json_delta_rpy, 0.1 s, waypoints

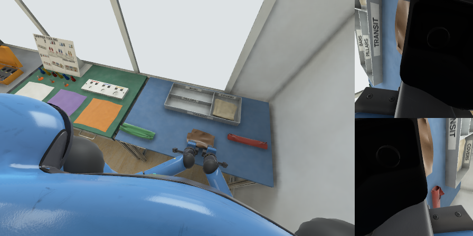R 422 -98 50, 70 0 -71, 71 0 70, 6. L 421 17 50, 70 -1 -71, -71 -1 -70, 7. Base. Camera 95 20 897, 49 15 -86, 29 -96 0

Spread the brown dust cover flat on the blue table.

{"right": {"position": {"x": -22.0, "y": 0.1, "z": -14.2}, "rotation": {"roll": 0.0, "pitch": 1.4, "yaw": 0.0}, "grip": 0.02}, "left": {"position": {"x": -21.4, "y": 0.0, "z": -14.4}, "rotation": {"roll": 0.5, "pitch": 1.2, "yaw": 0.0}, "grip": 0.06}, "base": {"forward": -0.1, "left": 0.2, "turn_left": 0.0}}
